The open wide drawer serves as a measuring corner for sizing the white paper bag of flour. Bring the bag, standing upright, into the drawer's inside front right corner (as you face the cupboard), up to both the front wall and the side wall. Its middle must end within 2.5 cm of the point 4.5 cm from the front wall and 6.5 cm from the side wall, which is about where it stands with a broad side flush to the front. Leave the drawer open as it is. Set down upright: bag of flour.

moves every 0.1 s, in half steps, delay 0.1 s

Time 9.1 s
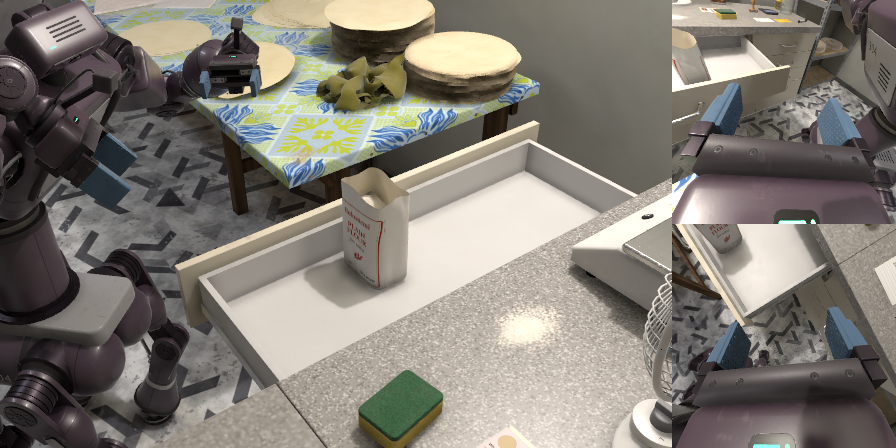C536 R423622441565576503519487403094e352626374 L437651575497508400400502503094e377693662

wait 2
R502500499
R505500497503502500500
R507502495508504501500
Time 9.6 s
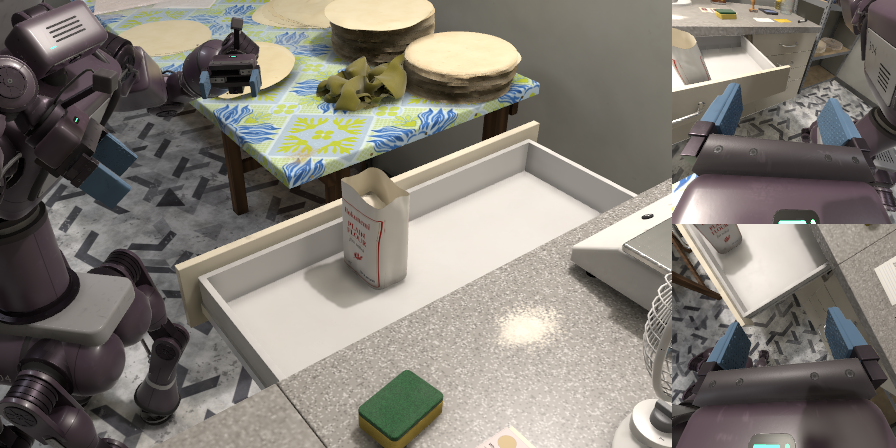C536 R423622441565576503519487403094e352626374 L437651575497507400400502503094e377693662

R510504493511506502500e506518498
R513504491512508504500e515524497
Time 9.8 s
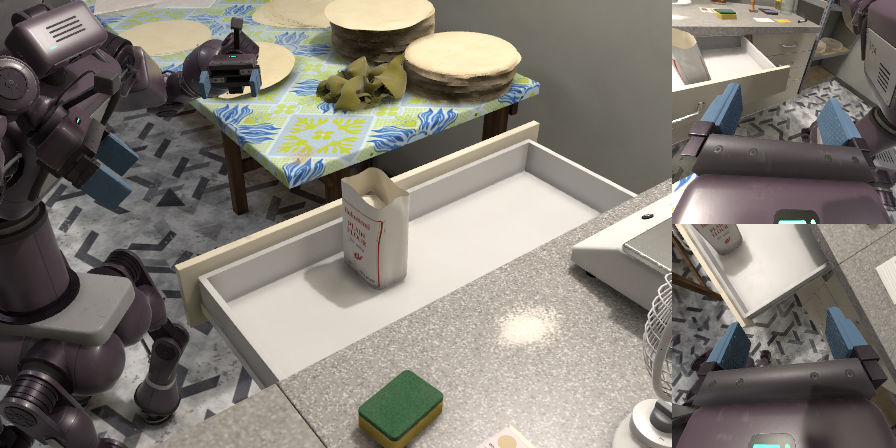C536 R424623441565576504518490402094e352626374 L437651575497507400400502503094e377693662

R516504491514508502500e513524498
R519506492517508503500e513522501
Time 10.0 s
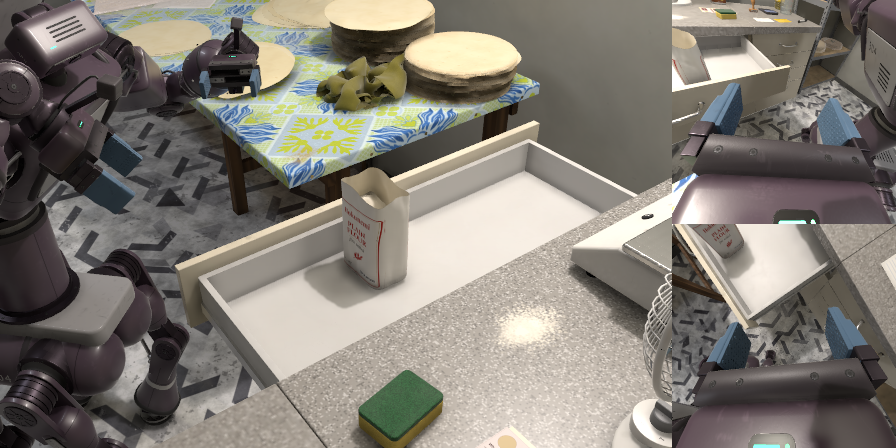C536 R425623440564577506515495401094e354629374 L437651575497508400400502503094e377693662

R522508490521510505500e513524501
R526512489522512507500e520530501
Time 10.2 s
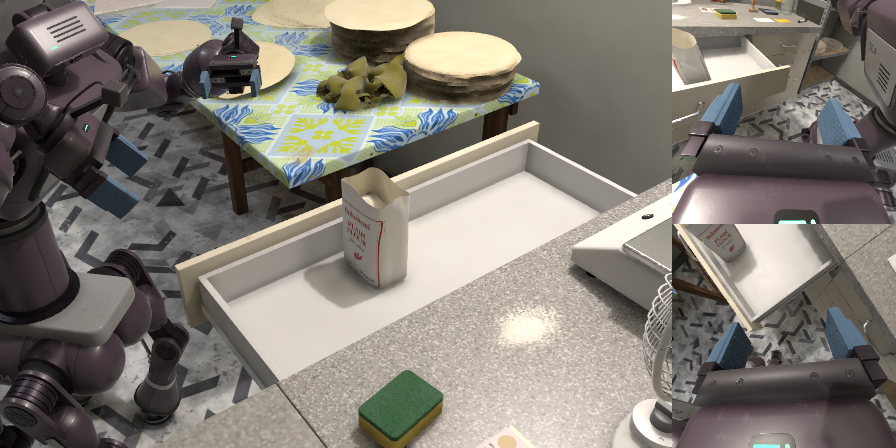C536 R427624439563577508512501401094e355631374 L437651575497507400400502503094e377693662

R530514491522512507500e526534502
R533514494523512508500e531534503
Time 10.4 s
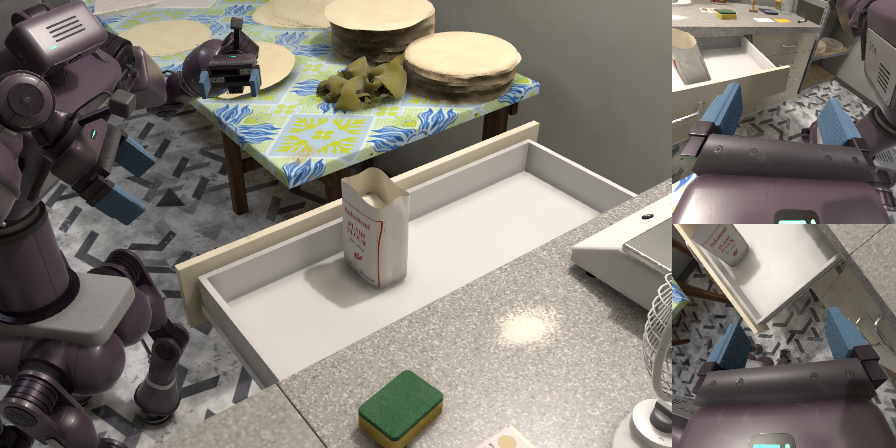C536 R430625438562578512508509401094e357634374 L437651575497508400400502503094e377693662

R537516496526512509500e532536504
R540520499528512512500e536536506
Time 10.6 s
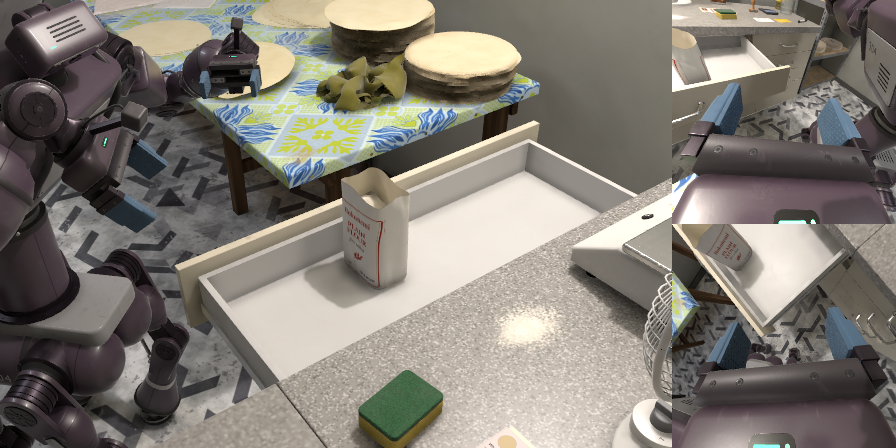C536 R433626437560578516503518402094e360638374 L437651575497508400400502503094e377693662

R546522502526512513500e542536507
R547524508528512515500e550540512
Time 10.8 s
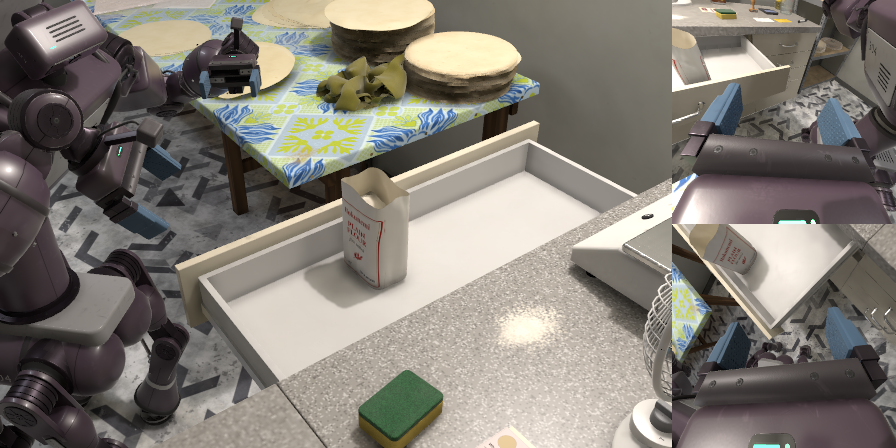C536 R438629437557579522497528404094e364642375 L437651575497508400400502503094e377693662

R550528516528512515500e555540515
R555532523527510518500e560536519
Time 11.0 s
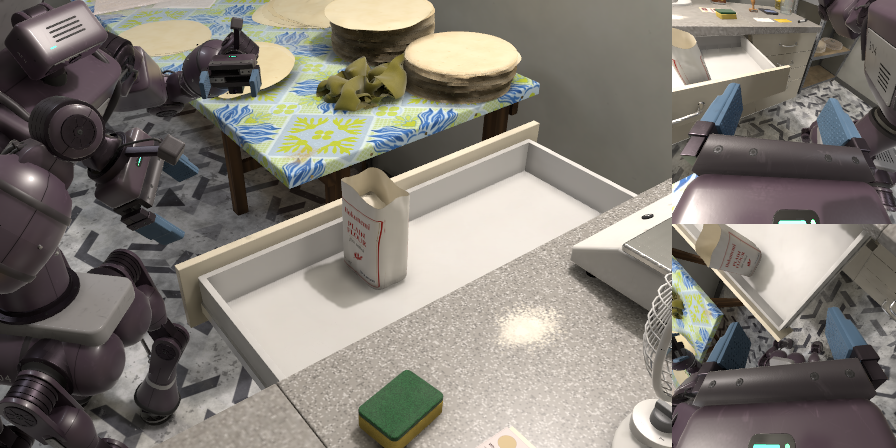C536 R443631438554580527491537408094e369646376 L437651575497508400400502503094e377693662

R556532531524510520500e565532523
R558532540522510521500e570528527
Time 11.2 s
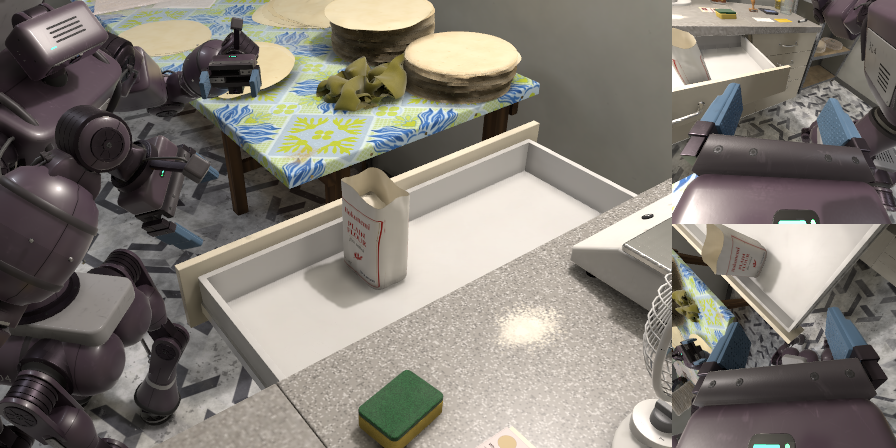C536 R449635440550580533485546412094e376650378 L437651575497508400400502503094e377693662

R557532550520508522500e573524532
R557534557517506525500
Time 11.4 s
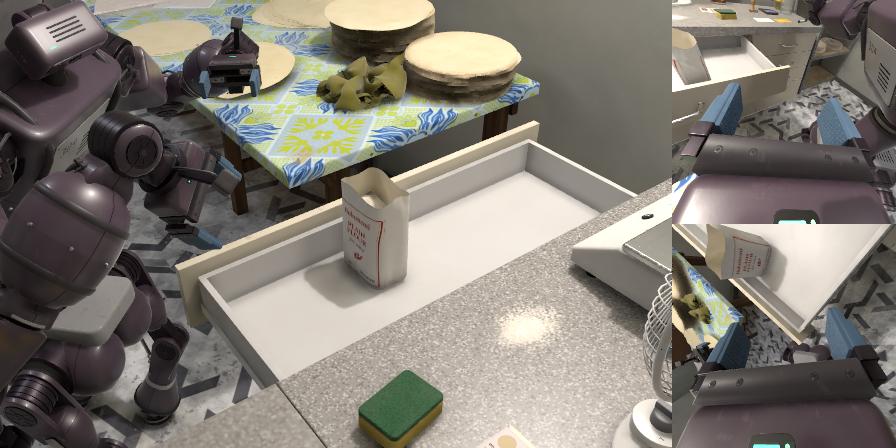C536 R455638445545581538478551417094e383653381 L437651575497508400400502503094e377693662

R556534566514506524500
R553534575510506525500e577506544
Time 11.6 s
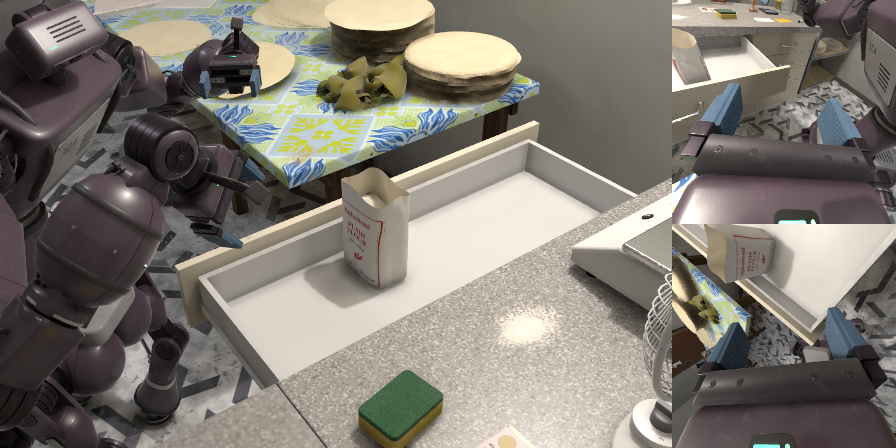C536 R461642451538582543471554421094e392655385 L437651575497508400400502503094e377693662

R552534581507506524500e579498547
R549530588503506525500e580492551
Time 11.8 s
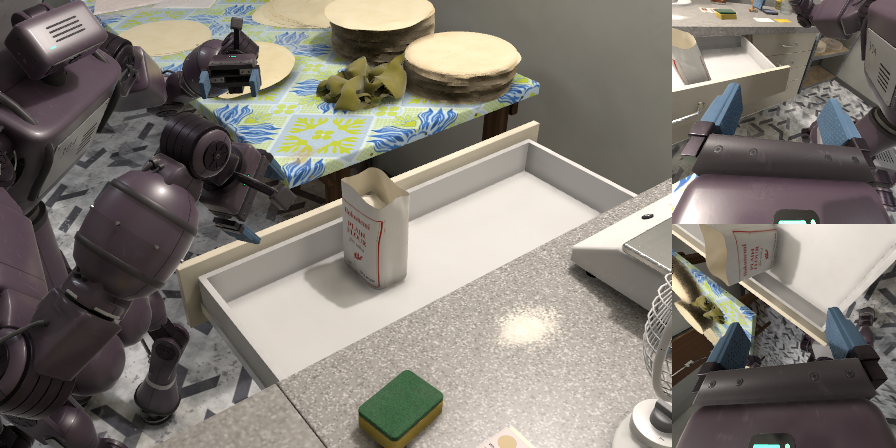C536 R467645459531584545464554424094e401656389 L437651575497508400400502503094e377693662

R543532592499504523500e579486557
R538530596495504521500e577478561
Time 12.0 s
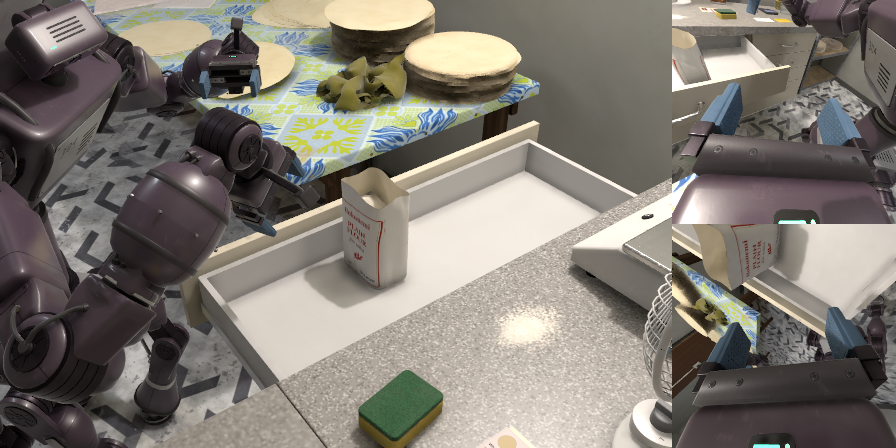C536 R473649468524586546457552426094e409655395 L437651575497508400400502503094e377693662

R531530596491506521500e574472563
R529530594487506519500e570466568
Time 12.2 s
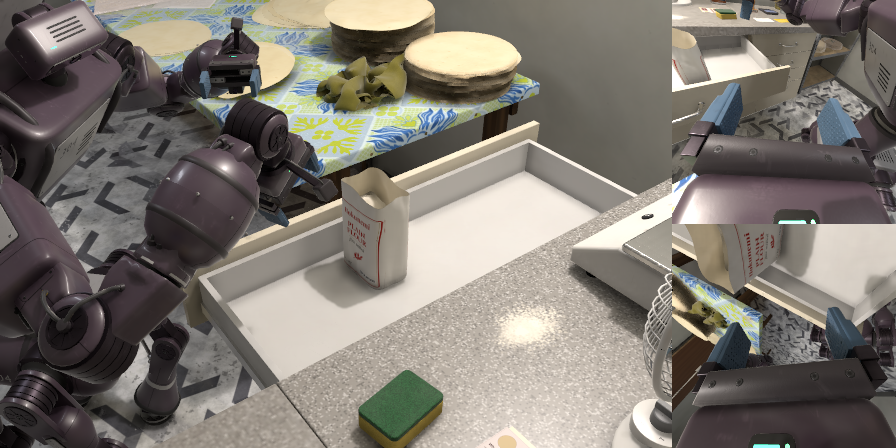C536 R477652479517588544452547425094e418653402 L437651575497508400400502503094e377693662

R524528590484508516500e565462569
R519526587479508512500e559456571
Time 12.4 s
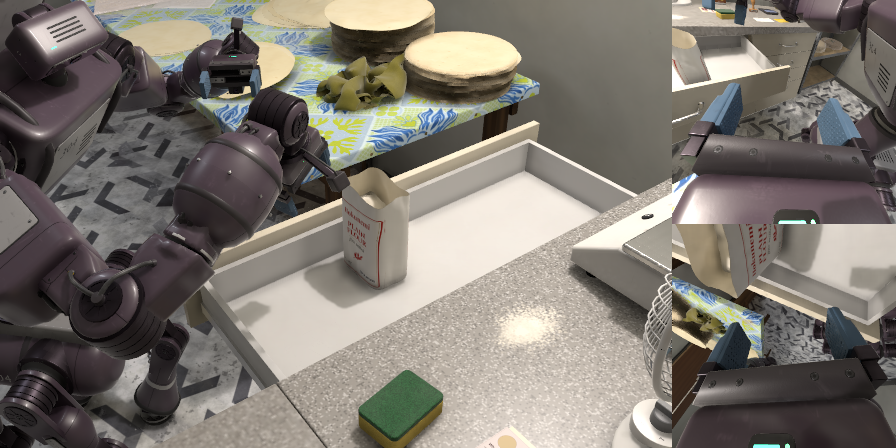C536 R480656489511591539447539424094e426649409 L437651575497507400400502503094e377693662

R517526581477508509500e555452571
R516524575476510507500e548448572
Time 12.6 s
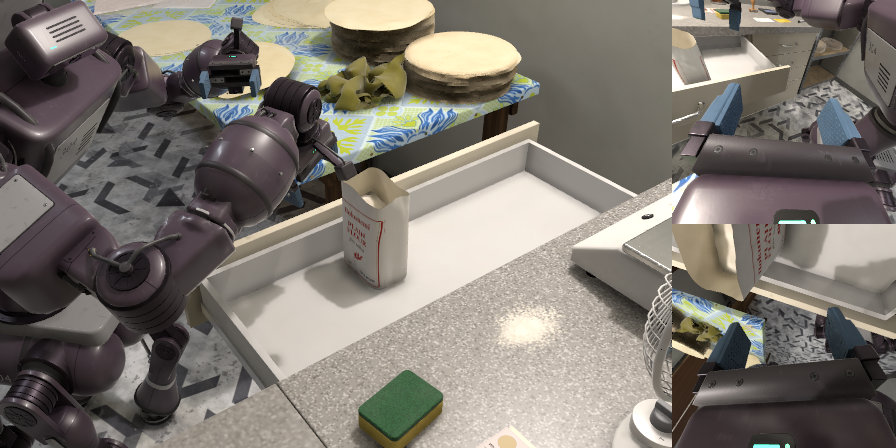C536 R482659498507595532443530423094e432645417 L437651575497508400400502503094e377693662

R511524565473512504500e541448569
R513520557473512500500e534446569
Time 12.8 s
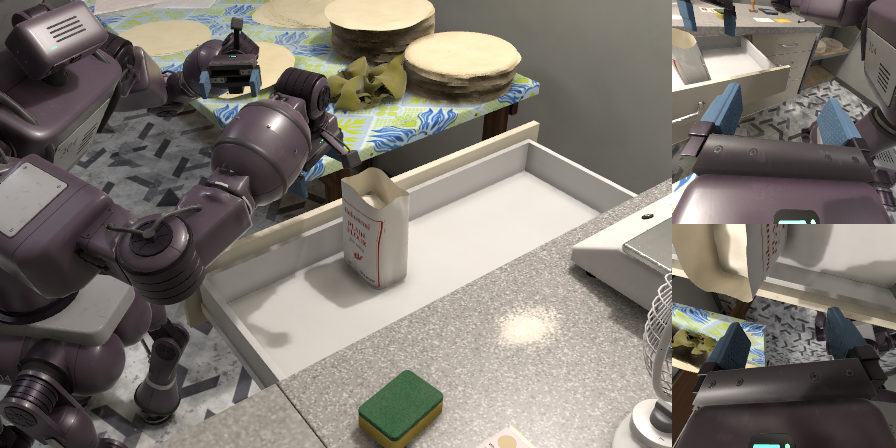C536 R484661507505597523440521423094e438639424 L437651575497507400400502503094e377693662

R513518550473512497500e528446568
R514514541474512494500e523446567
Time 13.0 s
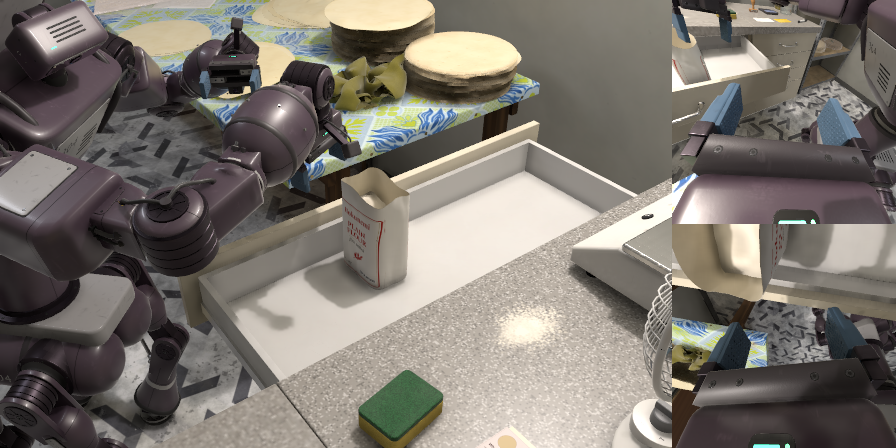C536 R485664513505599512436513424094e442633432 L437651575497507400400502503094e377693662

R514512534473514492500e518448563
R517506527473514490500e514448561
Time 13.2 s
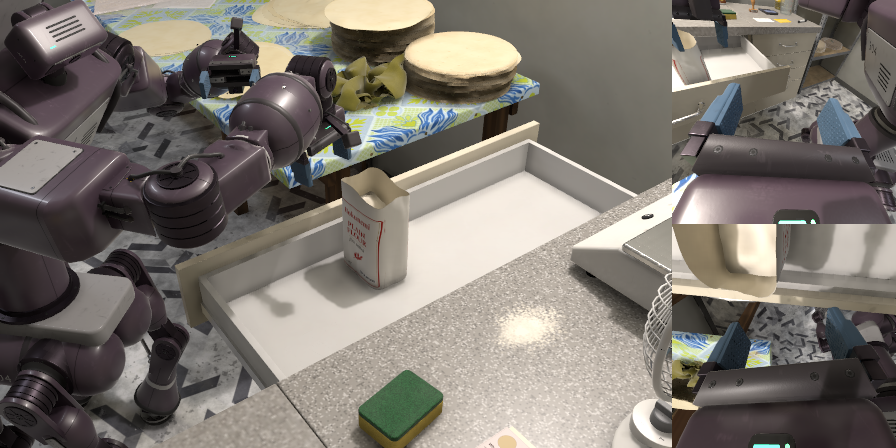C536 R486666518508600502433506426094e444628439 L437651575497507400400502503094e377693662

R517502520475512488500e510452556
R516498516476512487500e505454553
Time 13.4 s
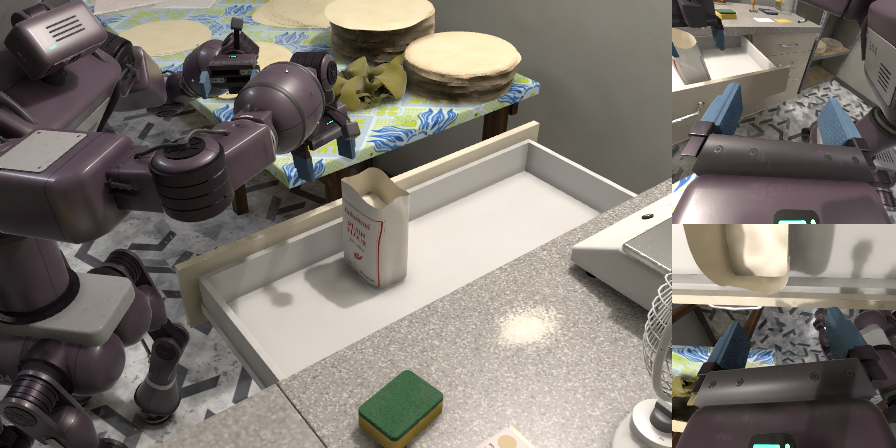C536 R488667521511599491429501429094e446622446 L437651575497507400400502503094e377693662

R518496512478512486500e503456549
R519494509480512485500e501458546
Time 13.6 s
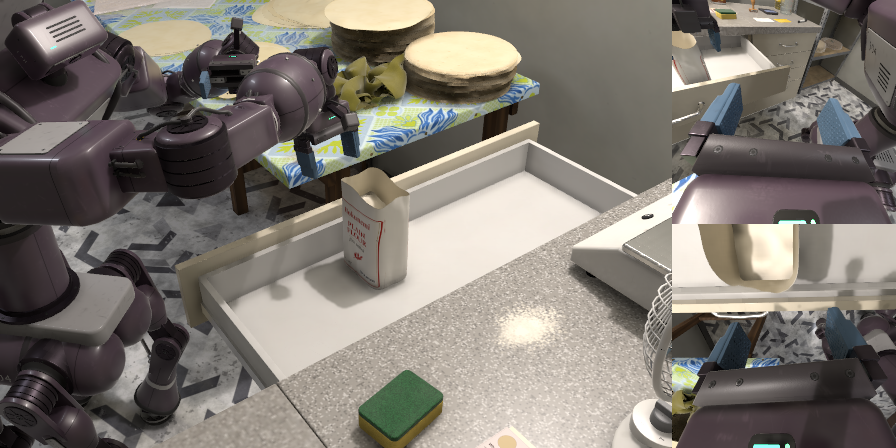C536 R490667522515597481426498433094e446617452 L437651575497507400400502503094e377693662

R516494506482510485500e499464540
R517490503485510486500e496468537
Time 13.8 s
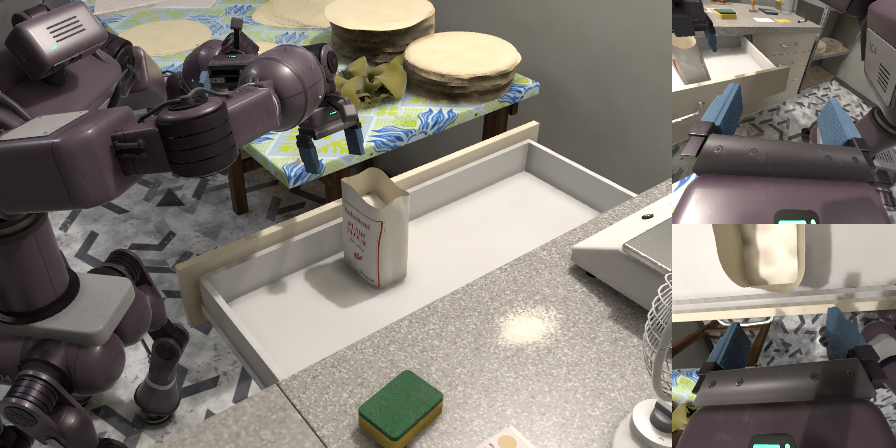C536 R492666523519594473423497436094e447613457 L437651575497507400400502503094e377693662

R516486501486508488500e496472532
R513488501488506489500e495476528
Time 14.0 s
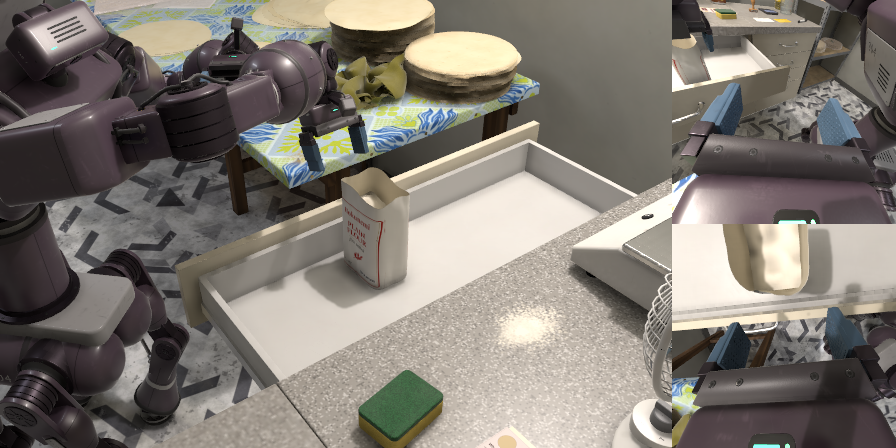C536 R494665524523592467421498439094e446609461 L437651575497507400400502503094e377693662

R510492500490506490500e496482522
R510492500493506490500e497484517
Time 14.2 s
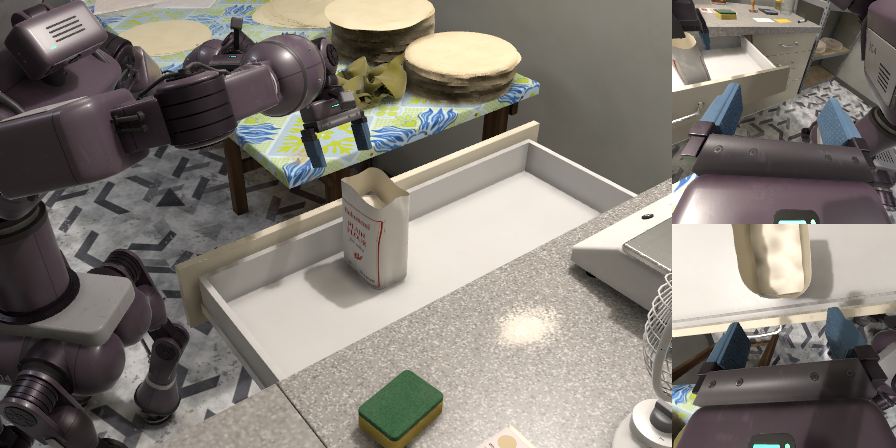C536 R495664524526589462419498441094e446607464 L437651575497507400400502503094e377693662

R507494500495504493500e498488514
R504496499496502498500
